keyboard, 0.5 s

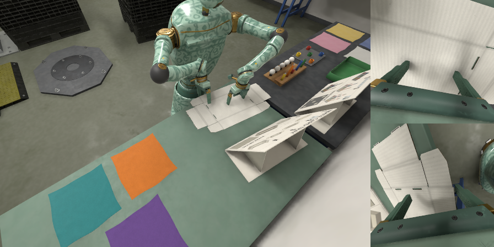R 126 797 743, 18 91 -38, -41 42 81, 108. L 330 803 740, 0 100 -1, 89 0 46, 110. Base. Camera 818, 0 82 57, 100 0 0

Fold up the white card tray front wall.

R> d4 r2 s6
